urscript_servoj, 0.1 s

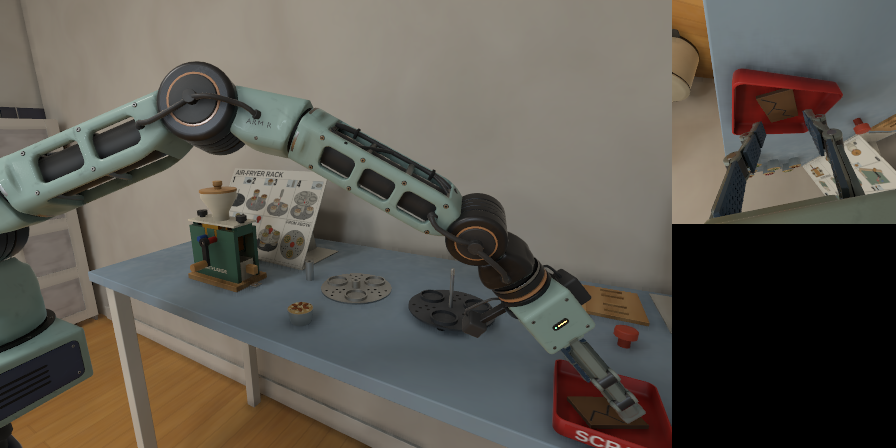R joints 57 62 -18 59 36 22 -24, 378 -755 49, 28 -58 -76, 90 43 1, 60. Torso joints 349. Base. Camera -126 -631 373, 86 45 -25, 46 -89 -2
servoj([0.9959, 1.0799, -0.3084, 1.0382, 0.6252, 0.3877, -0.4227])
rq_move(144)
set_torso([0.349])
set_base([0.000, 0.000, 0.0000])

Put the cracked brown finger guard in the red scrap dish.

servoj([0.9783, 0.9933, -0.3299, 1.0995, 0.6073, 0.4263, -0.4109])
rq_move(127)
